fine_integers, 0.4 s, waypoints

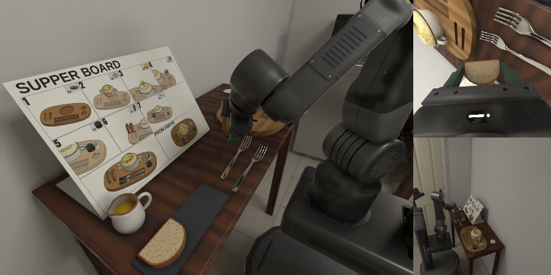R 358 88 88, 44 -47 -76, -35 69 -63, 85. Base. Camera 122 530 365, 50 -67 -54, -81 -59 -2
35814,8812,8818,-7099,25855,-8720,8511,0,0,0

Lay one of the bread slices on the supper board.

37068,3539,8548,1750,26927,-7297,7919,-4,1,1
